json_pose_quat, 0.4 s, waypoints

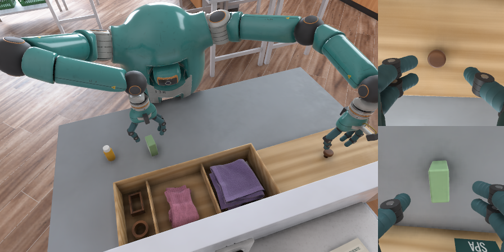R 367 -124 106, 1 0 -100, -20 98 0, 72, tips 0 -45 146, 12 44 147, -12 44 147. L 587 485 110, 0 0 -100, 4 -100 0, 53, tips 0 36 146, 12 -35 147, -12 -35 146. Base. Camera 934 -76 767, -65 12 -75, 24 97 -5
{"right": {"position": [0.367, -0.124, 0.106], "rotation": [0.004, -0.103, 0.995, -0.002], "gripper": 0.072, "thumb": [0.000, -0.045, 0.146], "index": [0.012, 0.044, 0.147], "middle": [-0.012, 0.044, 0.147]}, "left": {"position": [0.587, 0.485, 0.110], "rotation": [0.001, 1.000, 0.022, 0.000], "gripper": 0.053, "thumb": [0.000, 0.036, 0.146], "index": [0.012, -0.035, 0.147], "middle": [-0.012, -0.035, 0.146]}, "base": [0.000, 0.000, 0.000]}

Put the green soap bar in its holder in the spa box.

{"right": {"position": [0.366, -0.125, 0.100], "rotation": [0.004, -0.103, 0.995, -0.001], "gripper": 0.064, "thumb": [0.000, -0.040, 0.146], "index": [0.012, 0.039, 0.147], "middle": [-0.012, 0.039, 0.147]}, "left": {"position": [0.587, 0.484, 0.111], "gripper": 0.054}}
